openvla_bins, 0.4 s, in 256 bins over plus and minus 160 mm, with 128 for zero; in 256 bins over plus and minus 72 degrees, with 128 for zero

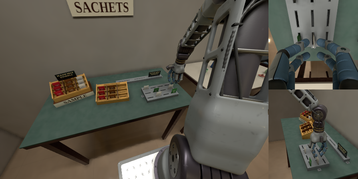R 301 -66 694, 0 74 67, -26 -65 71, 15, tips 19 -16 147, 18 16 146, -18 17 146, -18 -16 147. Camera 527, 0 -74 -68

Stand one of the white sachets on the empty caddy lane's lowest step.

128 146 144 128 128 128 32 128 128 128 128 128 128 128 128 128 128 128 128
